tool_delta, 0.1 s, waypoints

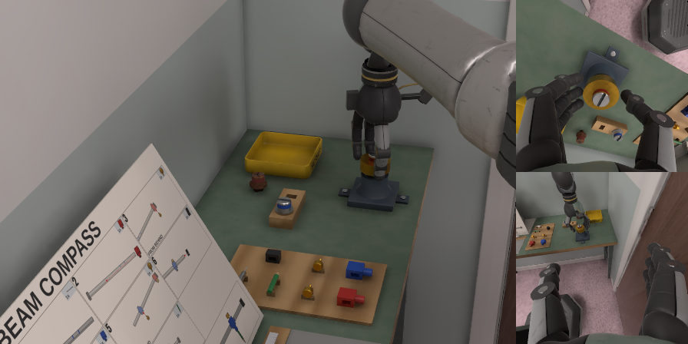R 587 482 1303, -80 50 33, 37 -2 93, 126, tips 0 -75 145, 23 74 147, 0 74 147, -23 74 147. L 187 702 1324, -1 100 0, 8 0 -100, 57, tips 0 38 145, 23 -36 146, 0 -37 147, -23 -36 146. Base. Camera 778, -1 48 88, 100 2 0

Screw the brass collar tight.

R500501500500500500500 L502500500500500446497t500496500i500504500m500499500r500504500 B499500500
